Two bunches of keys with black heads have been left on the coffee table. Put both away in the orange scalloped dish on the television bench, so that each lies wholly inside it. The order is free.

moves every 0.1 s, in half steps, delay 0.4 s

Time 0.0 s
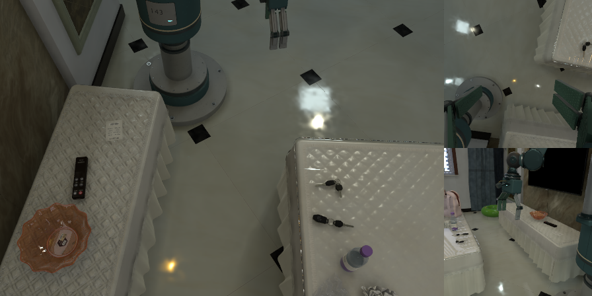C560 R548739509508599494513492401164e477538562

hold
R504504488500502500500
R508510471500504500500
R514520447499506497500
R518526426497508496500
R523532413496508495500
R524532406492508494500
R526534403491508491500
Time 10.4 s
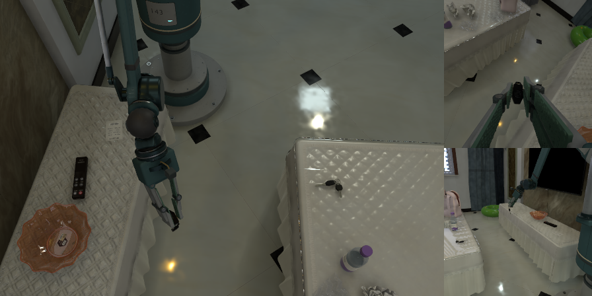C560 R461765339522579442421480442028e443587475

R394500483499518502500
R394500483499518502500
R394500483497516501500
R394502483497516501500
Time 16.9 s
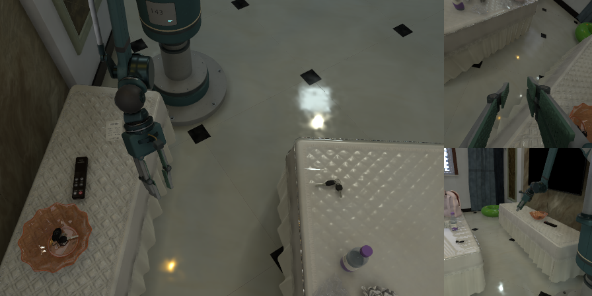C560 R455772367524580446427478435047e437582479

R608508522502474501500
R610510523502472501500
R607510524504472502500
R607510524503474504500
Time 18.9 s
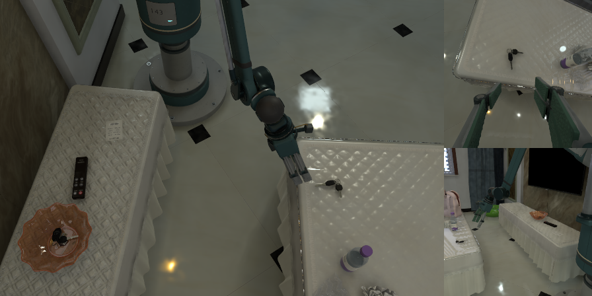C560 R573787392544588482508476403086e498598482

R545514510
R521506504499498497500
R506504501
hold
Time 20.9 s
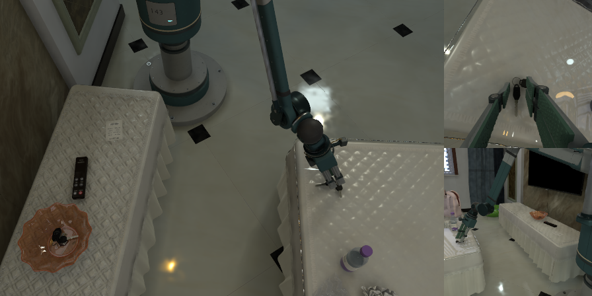C560 R609814396547587488521475405041e520628479

hold
hold
R500504500
hold
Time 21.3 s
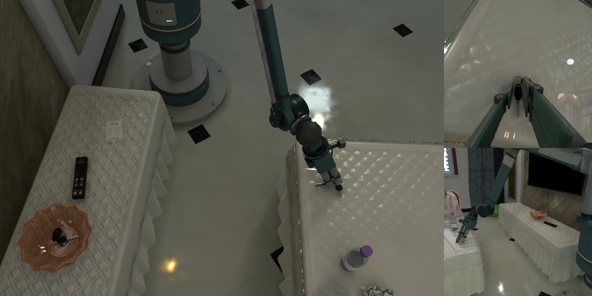C560 R608817396548587488521475405024e520630478

hold
R500490500
R500476500
R500456500
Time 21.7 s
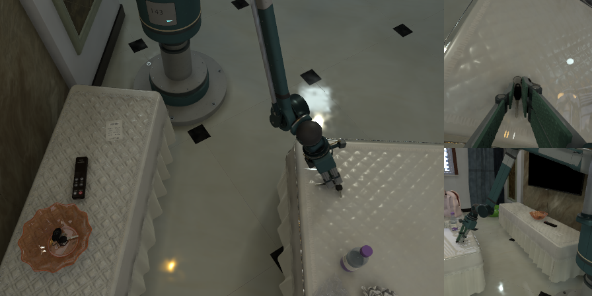C560 R608817396547587487521475406020e520630478

R500442500501500498500
R496426498499502493500
R495418497499504488500
R490414497500506487500
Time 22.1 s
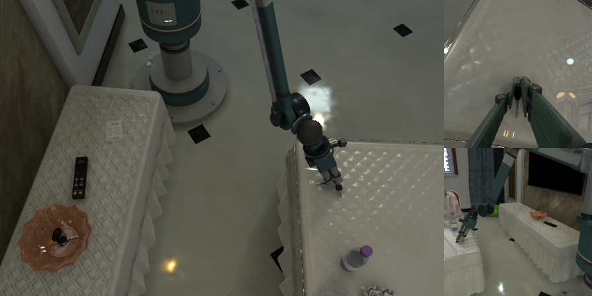C560 R608814396547587487521475406020e520628479

R486424497500506487500
R488442498
R492462498499502493500
R496482498
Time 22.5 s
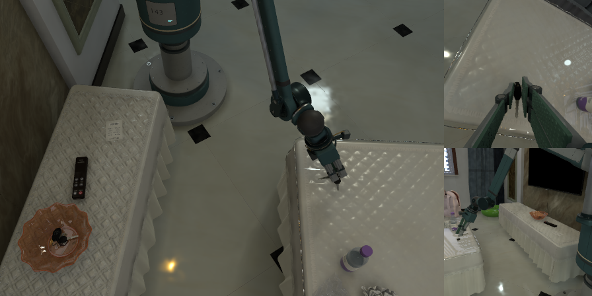C560 R608799395550586487519474405020e516616482

hold
R500502500
hold
R498500499
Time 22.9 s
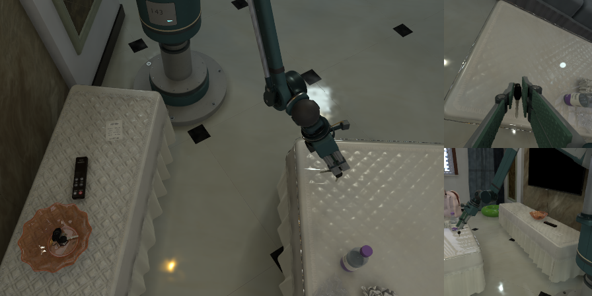C560 R605786395555582485514473405020e510605485

R487498495500502500500
R467494490502506501500
R444488482502508501500
R423484476500512500500
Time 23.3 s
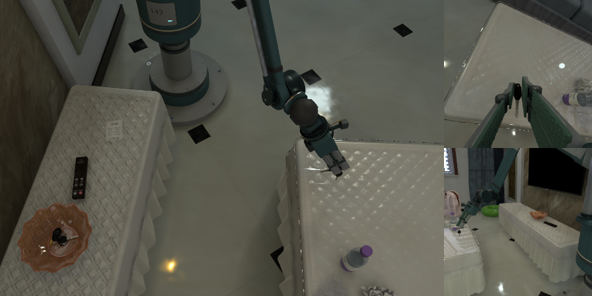C560 R605785395556582485514473405020e510605485

R408480473500516500500
R403480470502516501500
R401482469502518501500
R400480471502520501500
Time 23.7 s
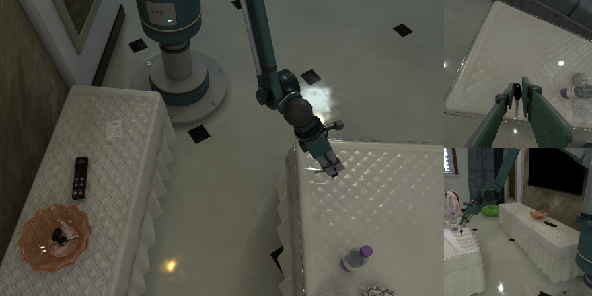C560 R598784393555582483510474404020e506603484

R402482472500520500500
R401484469500520500500
R401484469500522500500
R401484469502522501500
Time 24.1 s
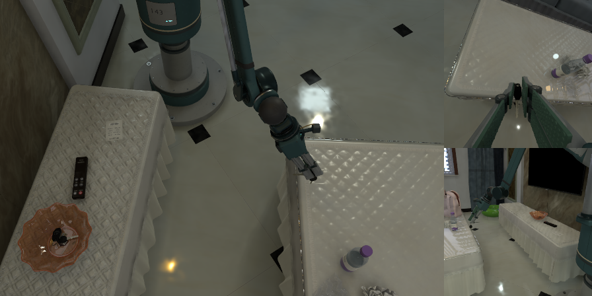C560 R577779386554581477498474403020e495596482

R401484469502522501500
R401486469500524500500
R401488469500524500500
R401488469500524500500
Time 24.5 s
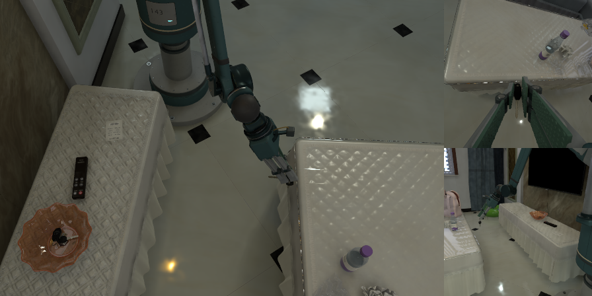C560 R554775380551580469482475405020e484591481

R399488468500524500500
R399490468500524500500
R401492469500524500500
R401492469499524502500
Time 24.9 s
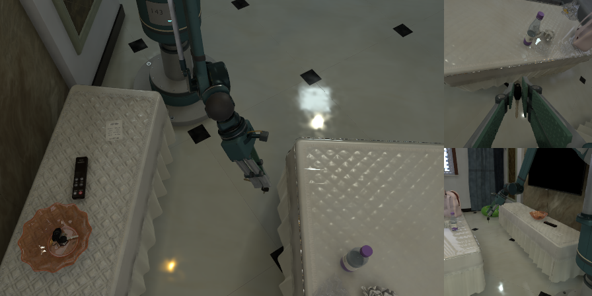C560 R532772373546580462466476409020e473587480

R399492468499524502500
R399492468499524502500
R399494468499522502500
R398496470499522502500
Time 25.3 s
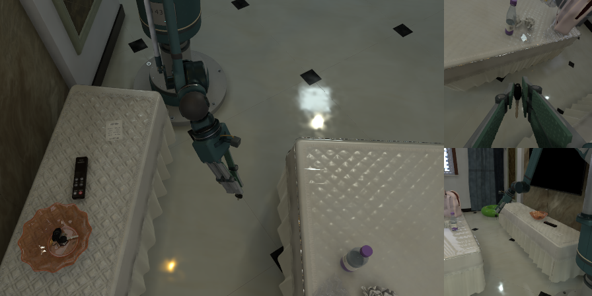C560 R510770367541580455450478416020e462584479

R399496468499524502500
R399496468499524502500
R399498468499522502500
R399500468499522502500
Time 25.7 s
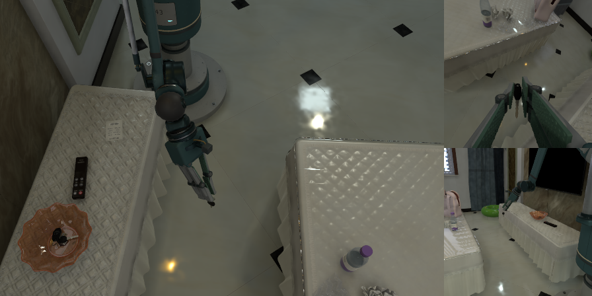C560 R487768360533579449437478426020e452583479

R399500468499522502500
R398500470499522502500
R398500470499522502500
R399500468498520504500
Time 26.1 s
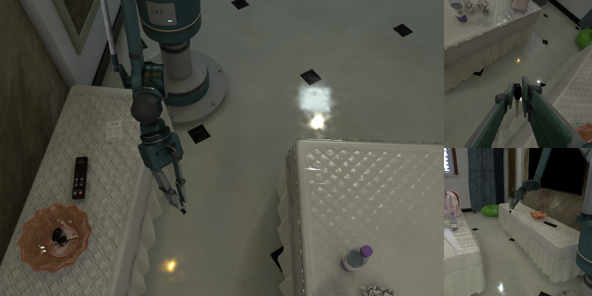C560 R464767353525579444426478437020e443583478

R399500468498520504500
R399500468497520501500
R399500468497518501500
R399500468498516504500
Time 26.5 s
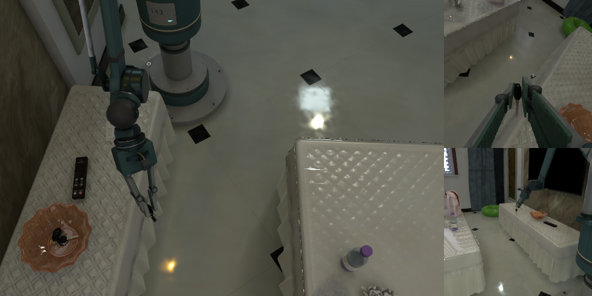C560 R442767347516579441417479449020e433585477

R399502468498516504500
R398506470497516501500
R400518471497516501500
R406532474498514504500
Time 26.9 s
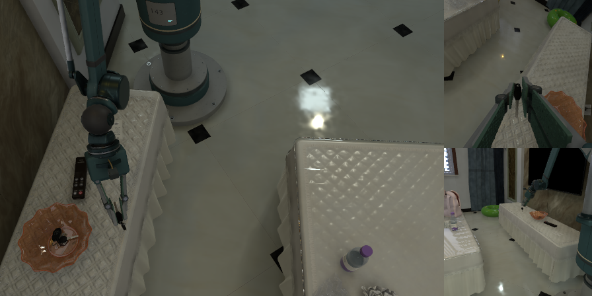C560 R419767340508579439411479461020e424587475

R416552479498512504500
R430570486499508502500
R442586495499506502500
R453590503501506503500
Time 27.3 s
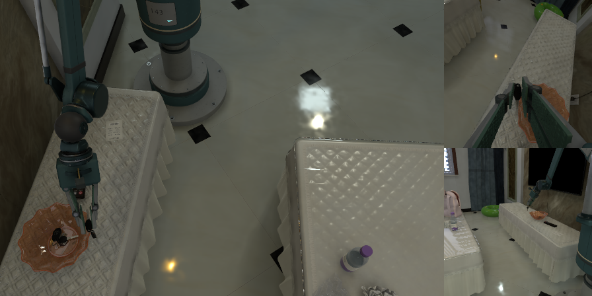C560 R397769334502578438407479471020e414592473

R460584508502506501500
R466572514502506501500
R474558516
R479544514504504502500
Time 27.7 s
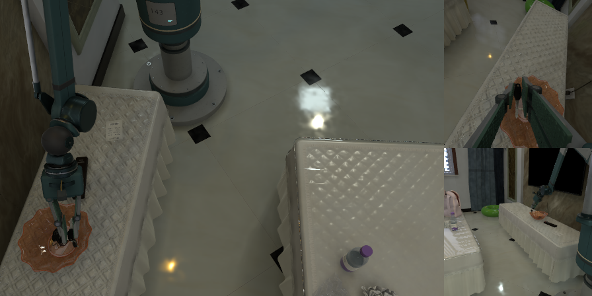C560 R381784331497577437405478477020e406605467

R480536512
R482532513503502499500
R485530512
R488526510502502501500
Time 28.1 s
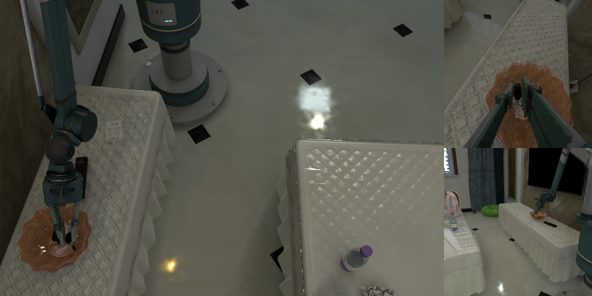C560 R373801333494577436405477480020e400618461

R492518507502502501500
hold
hold
hold
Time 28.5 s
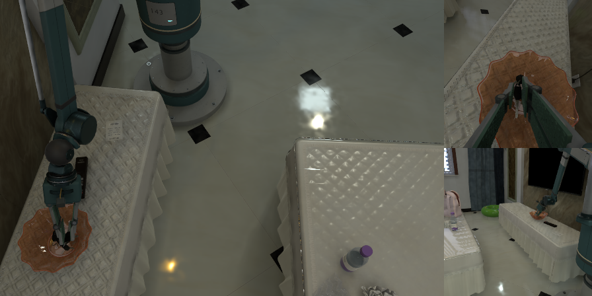C560 R369808336494578437404477482020e397624460

R500500500500500500519
hold
hold
hold
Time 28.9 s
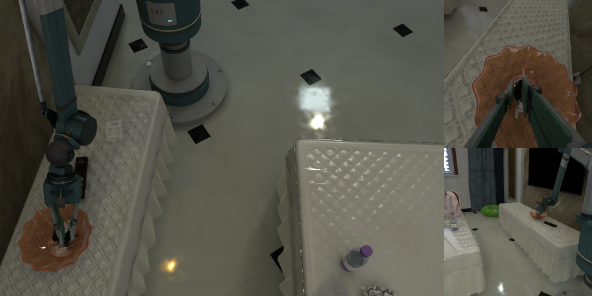C560 R368811337493578438404477482020e397625459

hold
hold
R500498500
R501486503
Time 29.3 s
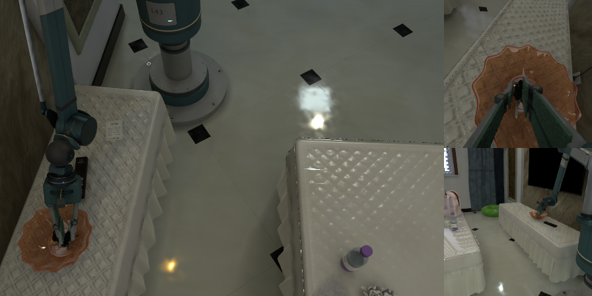C560 R368811337493578438404477482030e397625459

R500470504
R501452507
R502438510500500500540
R503422513500500500540
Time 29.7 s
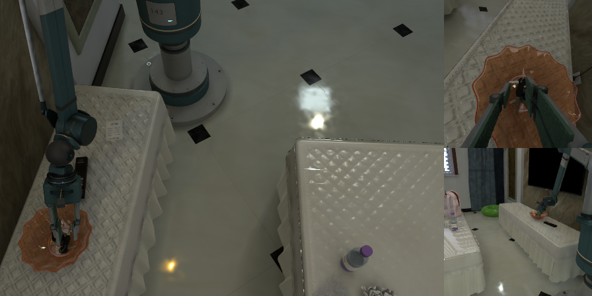C560 R368810337493578438404477482039e397625459

R502410514500500500540
R502404519498500499540
R503404524497500501530
R502404530
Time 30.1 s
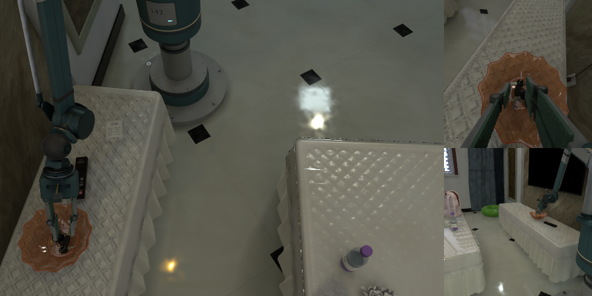C560 R368800339493578438404477482039e398616463

R504406536
R503412538498500499500
R503420538
R502440530
